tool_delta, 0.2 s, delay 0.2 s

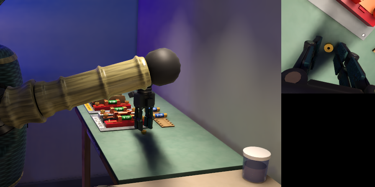R 33 578 1628, 1 100 0, 82 0 57, 39. Base. Camera 621, 1 26 97, 100 -3 0

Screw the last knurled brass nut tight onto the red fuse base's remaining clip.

R499501515501500503475 B500500500
